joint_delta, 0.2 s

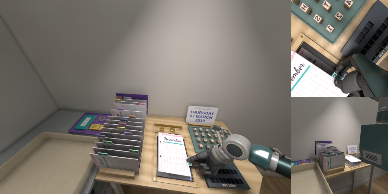R joints 53 89 -72 126 94 -59 128, 372 -225 48, 11 84 -52, -4 -52 -85, 6, tips 15 36 124, 25 57 125, 7 57 125, -10 43 56, -22 42 51. Torso joints 620. Base. Camera 141 -4 581, 84 0 -55, 0 -100 0

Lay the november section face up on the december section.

R498524502487528500458509t500496500i500504500m500504500r500498504l500499504 B500500500
